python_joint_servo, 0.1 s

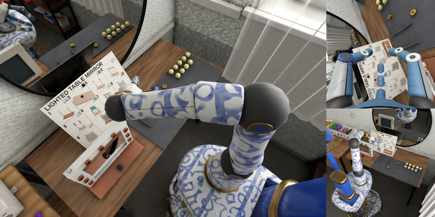R joints -19 6 5 110 -52 64 -65, 511 3 320, 41 -58 -70, -23 68 -70, 42, tips 0 -29 146, 25 15 147, -25 15 147. Torso joints 469. Base. Camera 171 277 905, 30 -41 -86, -80 -60 0
arm.servo_j([-0.324, 0.113, 0.087, 1.927, -0.905, 1.114, -1.139])
arm.gripper.move(0.042)
arm.move_thumb(0.000, -0.029, 0.146)
arm.move_index(0.025, 0.015, 0.147)
arm.move_middle(-0.025, 0.015, 0.147)
torso.move(0.469)
base.move(0.000, 0.000, 0.000)

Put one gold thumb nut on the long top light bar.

arm.servo_j([-0.186, 0.223, 0.013, 1.804, -0.706, 1.083, -1.301])
arm.gripper.move(0.043)
arm.move_thumb(0.000, -0.030, 0.147)
arm.move_index(0.026, 0.015, 0.147)
arm.move_middle(-0.026, 0.015, 0.147)
